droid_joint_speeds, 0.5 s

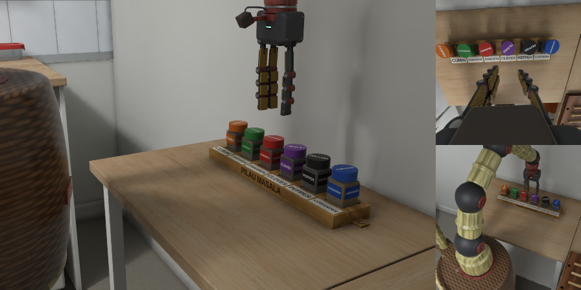R joints -15 21 35 85 0 38 -6, 598 158 201, 1 1 -100, 37 -93 0, 47. Torso joints 322. Base. Camera 325 -761 416, 16 94 -31, 99 -16 1

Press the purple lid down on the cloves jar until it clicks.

[0.00, -0.06, 0.02, 0.07, -0.01, -0.04, 0.01, 0.24, 0.000, 0.000, 0.000, 0.000]
